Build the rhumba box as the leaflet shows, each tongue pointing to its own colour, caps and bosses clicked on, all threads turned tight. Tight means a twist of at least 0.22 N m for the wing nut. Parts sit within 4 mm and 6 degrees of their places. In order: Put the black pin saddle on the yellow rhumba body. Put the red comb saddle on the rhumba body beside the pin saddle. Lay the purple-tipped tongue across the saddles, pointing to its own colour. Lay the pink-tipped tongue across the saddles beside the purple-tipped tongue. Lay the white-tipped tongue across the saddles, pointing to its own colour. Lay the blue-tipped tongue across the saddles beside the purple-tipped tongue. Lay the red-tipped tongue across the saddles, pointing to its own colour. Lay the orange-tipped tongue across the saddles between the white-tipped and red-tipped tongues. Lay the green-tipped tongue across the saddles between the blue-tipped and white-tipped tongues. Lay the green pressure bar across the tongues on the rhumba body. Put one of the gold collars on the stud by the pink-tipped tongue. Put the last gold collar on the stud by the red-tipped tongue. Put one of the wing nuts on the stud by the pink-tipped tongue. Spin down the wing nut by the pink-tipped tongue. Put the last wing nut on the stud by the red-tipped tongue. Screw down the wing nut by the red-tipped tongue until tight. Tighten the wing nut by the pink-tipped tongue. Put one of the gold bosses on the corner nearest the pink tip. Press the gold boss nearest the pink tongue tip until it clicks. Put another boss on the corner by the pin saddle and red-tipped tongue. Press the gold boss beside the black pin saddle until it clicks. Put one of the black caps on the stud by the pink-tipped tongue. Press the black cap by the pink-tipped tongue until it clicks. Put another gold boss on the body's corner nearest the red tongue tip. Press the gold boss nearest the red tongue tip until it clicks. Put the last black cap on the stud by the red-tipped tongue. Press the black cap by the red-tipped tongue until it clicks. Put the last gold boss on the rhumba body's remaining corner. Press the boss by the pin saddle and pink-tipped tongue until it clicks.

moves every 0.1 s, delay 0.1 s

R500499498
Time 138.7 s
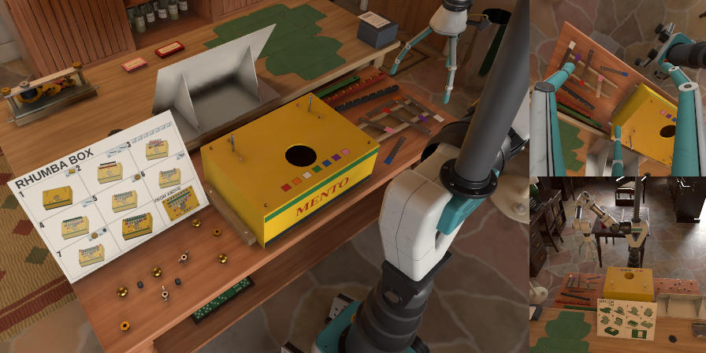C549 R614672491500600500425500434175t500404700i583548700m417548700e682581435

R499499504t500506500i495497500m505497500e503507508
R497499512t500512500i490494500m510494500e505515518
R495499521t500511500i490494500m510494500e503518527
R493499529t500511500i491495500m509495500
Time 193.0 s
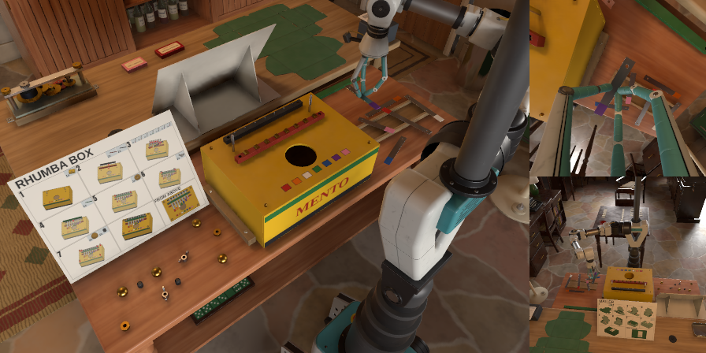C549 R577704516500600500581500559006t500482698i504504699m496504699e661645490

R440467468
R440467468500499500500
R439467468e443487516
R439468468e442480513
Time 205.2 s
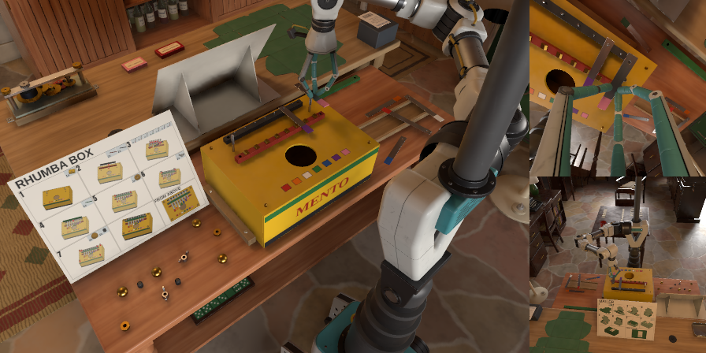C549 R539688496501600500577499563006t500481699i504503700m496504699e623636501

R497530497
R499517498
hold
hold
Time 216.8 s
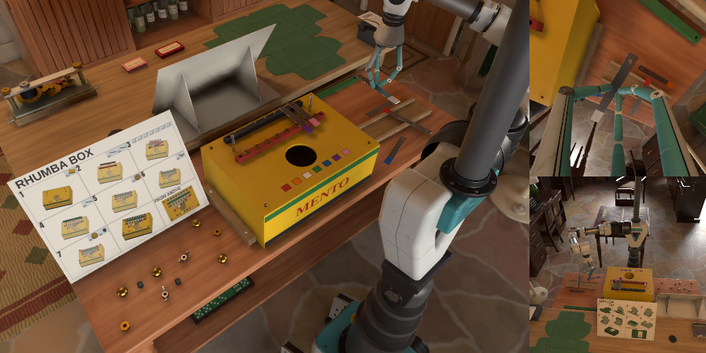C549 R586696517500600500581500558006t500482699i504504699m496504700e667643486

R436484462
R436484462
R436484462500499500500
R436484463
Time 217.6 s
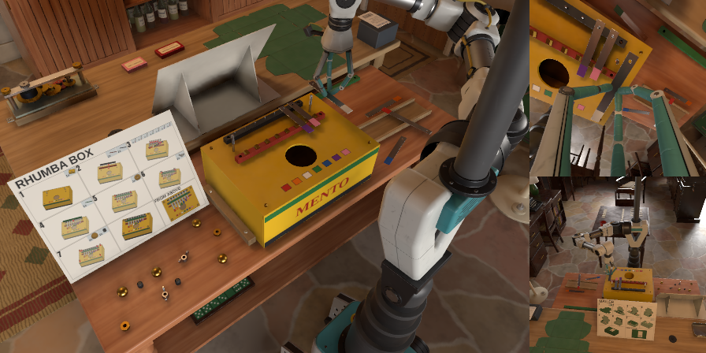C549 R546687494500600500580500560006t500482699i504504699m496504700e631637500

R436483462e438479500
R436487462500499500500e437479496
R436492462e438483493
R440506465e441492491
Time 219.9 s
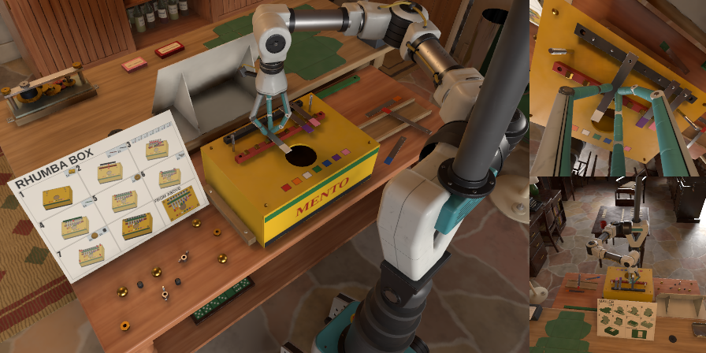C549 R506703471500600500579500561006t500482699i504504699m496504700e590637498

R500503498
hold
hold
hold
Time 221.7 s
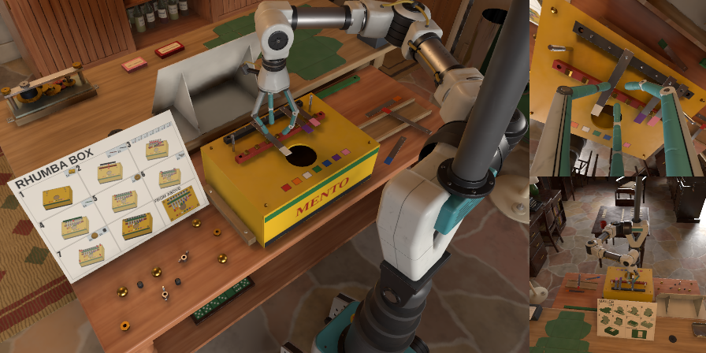C549 R509700472500600500581500558041t500477700i519511699m468517702e593636498

R568496515500523500500m511495498
R572500516500524500500e575502503
R573502516500524500500
R573502516500524499500
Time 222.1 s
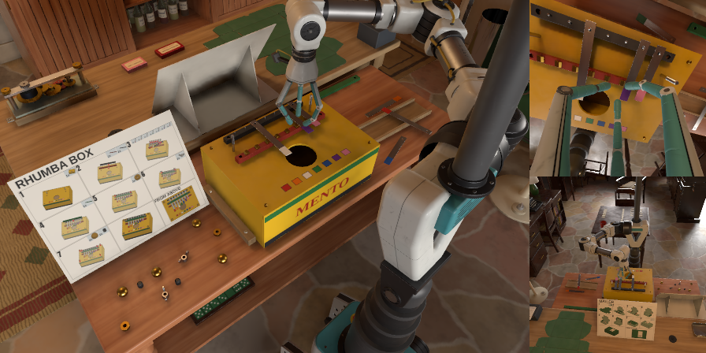C549 R528697477500600500592500539033t500477700i519511699m479511700e613636501

R573502516500524499500
R573502516500524499500
R573503516500525499500
R572503517500525499500
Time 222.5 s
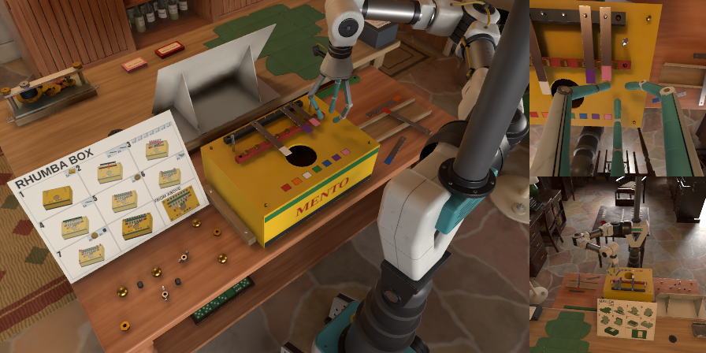C549 R551698483499600500599501514033t500477700i519511699m480511699e638638498

R572503517500525499500
R572502517500524499500
R572503517500524499500
R572506517500524499500
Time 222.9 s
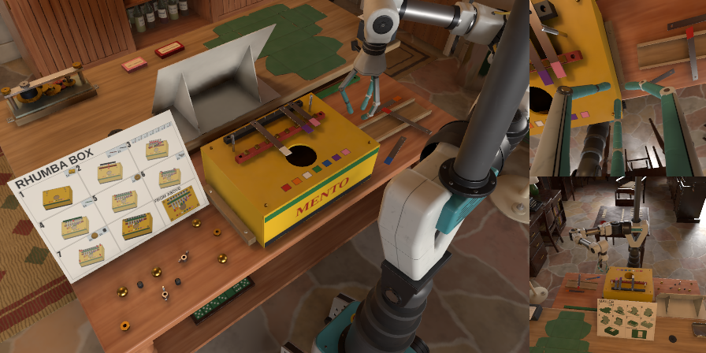C549 R574700489500600500599500487033t500477700i519511699m480511699e661640489

R571513516500523499500
R569521515500523500500
R562532513500521500500
R554544510501518500500e541507455
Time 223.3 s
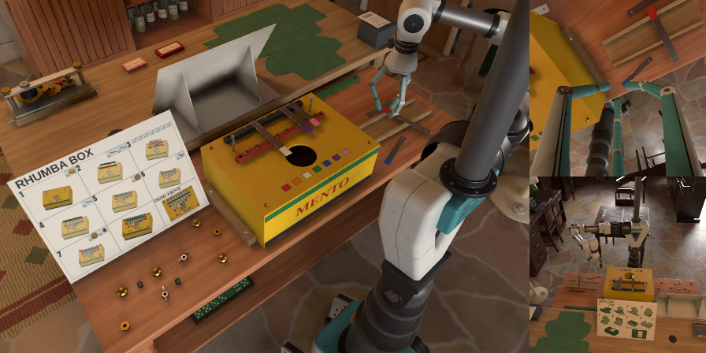C549 R596703494500600499593500462033t500477700i520511699m480511699e682642475

R542555507501514499500e530507464
R530563504501510499500
R518565501
R510561499500503500500
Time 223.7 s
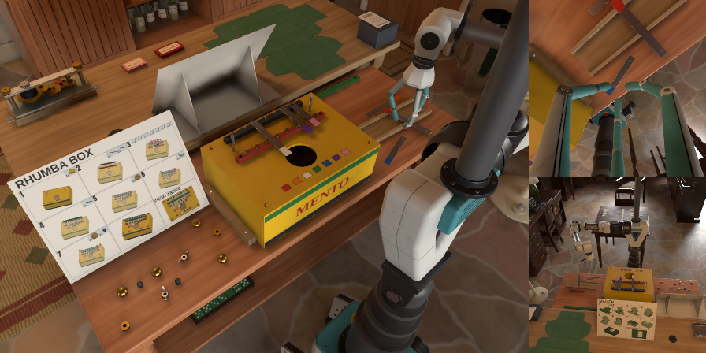C549 R611719498500600500585500447033t500477700i520511699m480511699e692644463

R504550498
R502536498
R500523498
R500511498
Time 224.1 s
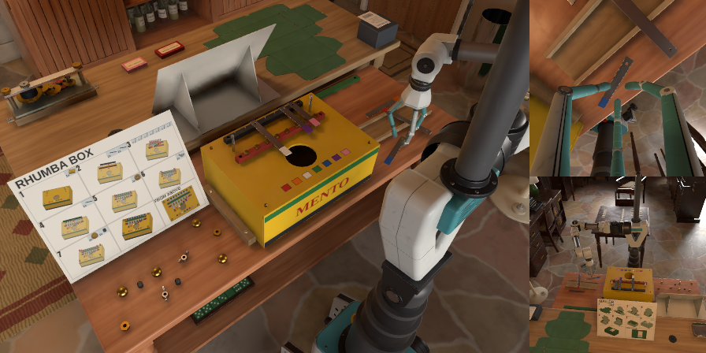C549 R613736498500600499583500444033t500477700i520511699m480511699e693644462

hold
hold
hold
hold
hold
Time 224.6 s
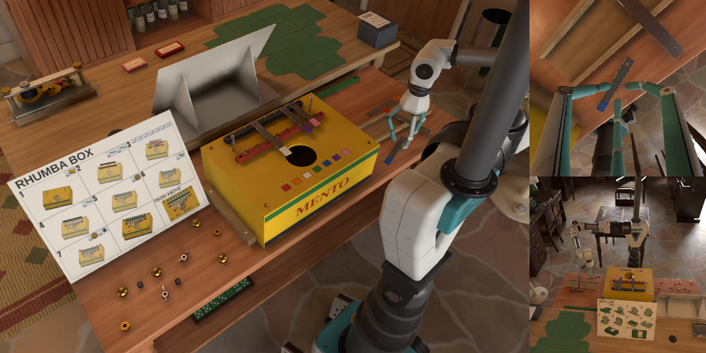C549 R614739498500600500583500444033t500477700i520511699m480511699e692644463

hold
R500505499t500496500i503502500m497502500
R500511499
R500516499501500500500
R500517499
R500515499
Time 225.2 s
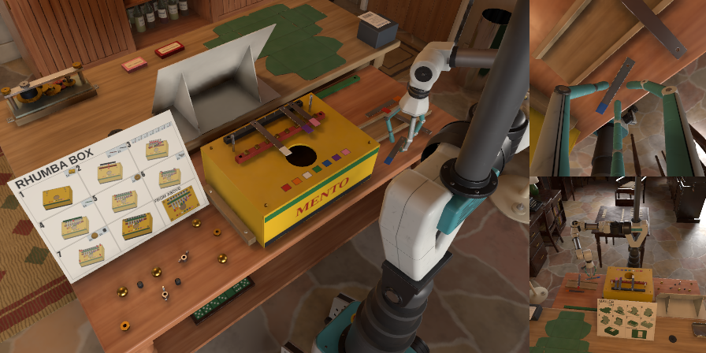C549 R614742498500600500583500444039t500474700i522513699m477513699e692644463

R500511499
hold
hold
hold
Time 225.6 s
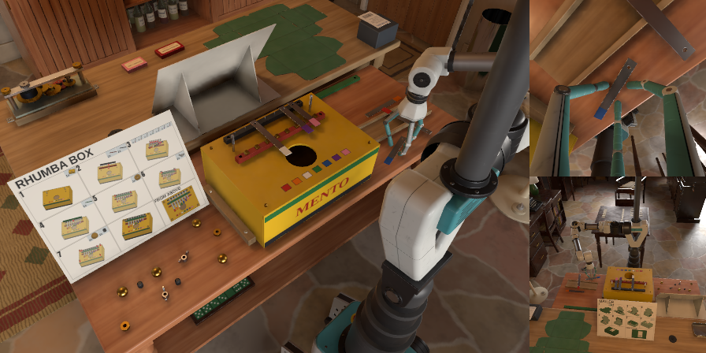C549 R614746498500600500583500444040t500474700i523513699m477513699e691645464

Rt500503500i499499501m502499501
Rt500505500i497498500m503498500
Rt500505500m504498500
R500503499t500505500i496498500m504498500
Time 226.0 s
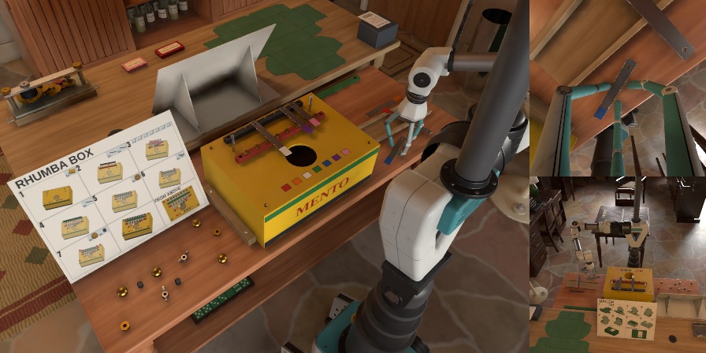C549 R614746498500600500583500444036t500478700i522513699m478513699e691645464

Rt500505500i496498500
Rt500505500i496498500m503497500
Rt500505500i497498500m503497500
Rt500505500i497498500m503497500
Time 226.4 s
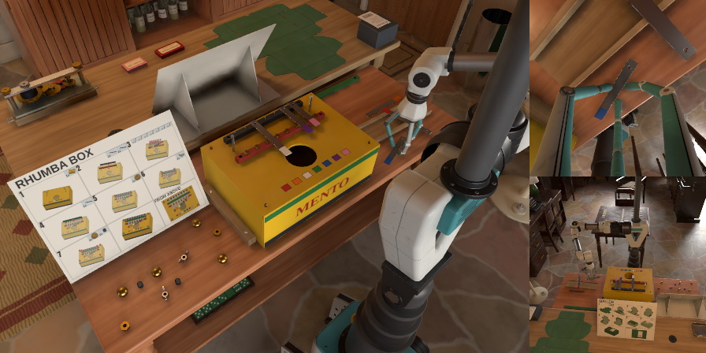C549 R613746498499600501583501444029t500481700i519511699m481512699e691645464

Rt500505500i497498501m503498501
Rt500506500i497497501m503498501
Rt500500499i496497500m504498500
Rt500498500i499500500m505498500
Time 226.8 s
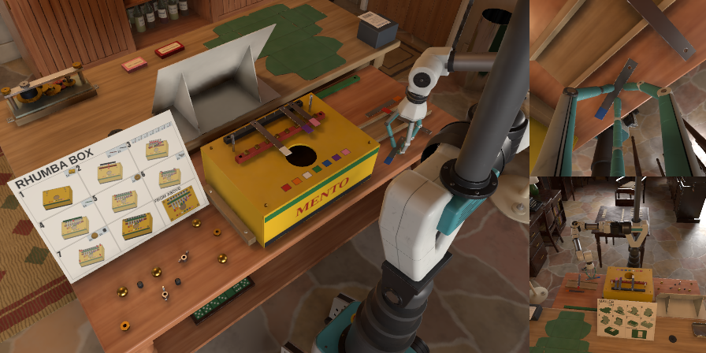C549 R613746498499600501583501444021t500486700i516509700m483509700e691645464

Rm505498500
Ri500501500
Rm504498500
Rm505498500
hold
R501503499m505497500
hold
Rm504497500
Rm505497500
hold
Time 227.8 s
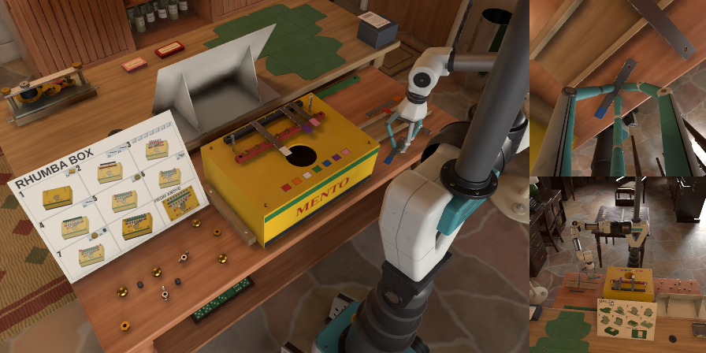C549 R613746498499600500583501444018t500485699i516509699m488507700e691645464

hold
Rm505496500
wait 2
Rm506496499
hold
Rt500501500m502498499
Rt500507498i491495497m510493496
Rt500514495i482490493m519488492
Rt500519493i477487490m525484488
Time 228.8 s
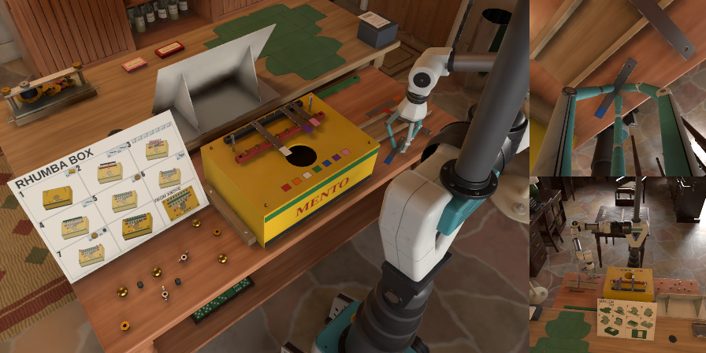C549 R613746498499600500583501444015t500485699i513508699m490507700e691645464

Ri483487492
hold
hold
R501492499
R501480498
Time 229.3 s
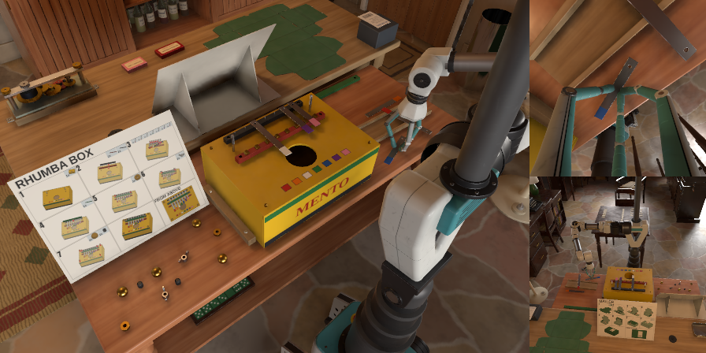C549 R613746498499600501583501444009t500486698i506508697m498508698e691645464

R500461498
R498445498500499500500e506500491
R493433497500497500500e504502494
R487428497500495499500
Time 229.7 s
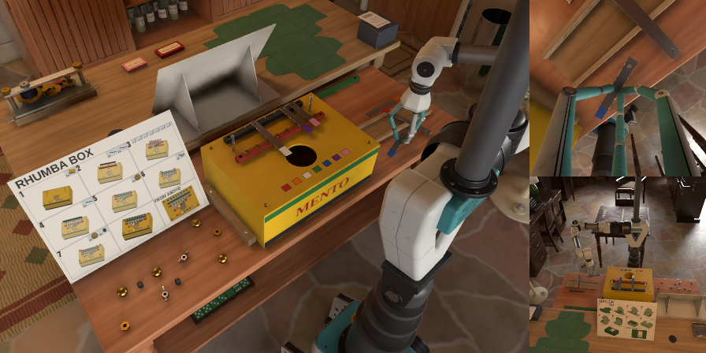C549 R613735498500600501583501445009t500486699i506508697m498508698e693644462

R477428495500492499500
R468432493500488499500
R457439491500484500500
R448446490500481500500
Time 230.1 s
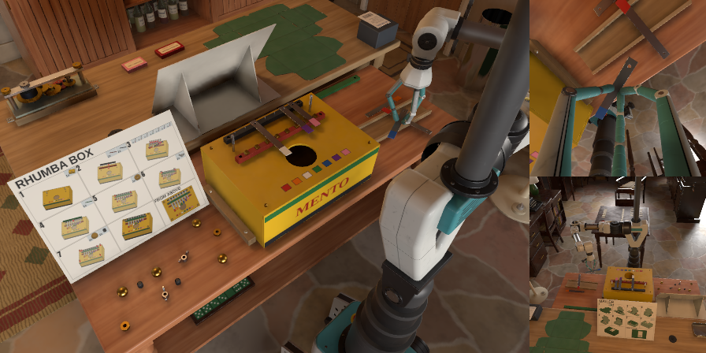C549 R606713497500600501588500453009t500486699i506508697m498508698e691644465

R440455489500478500500
R434462489499476500500
R431469488499474500500
R429473488500473500500e436487543
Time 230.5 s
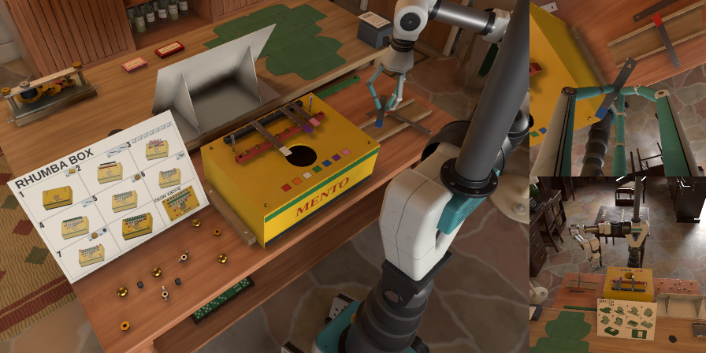C549 R588700494500600500597500474009t500486699i506508697m498508698e677642479

R428475487500473500500
R428476487500473500500
R427476487500473500500
R427477487500473500500
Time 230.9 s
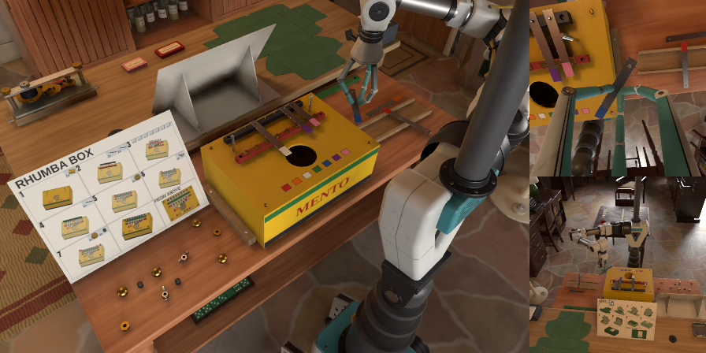C549 R566692491500600500600500504009t500486699i506508697m498508698e655637492

R427477487500473501500
R428477487500473501500e430486513
R427480487500472501500e430486508
R428487487501473501500e431489504
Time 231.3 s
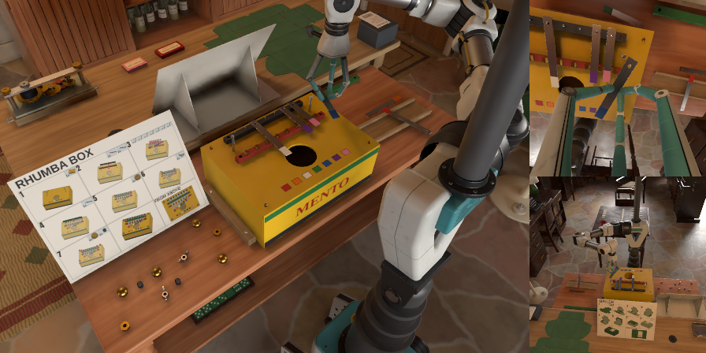C549 R546686488500600500596500529009t500486699i506508697m498508698e631633499

R433505488501475501500e438498501
R442525489501478501500e450509500
R460540492500484500500e466517500
R476547495e483521501
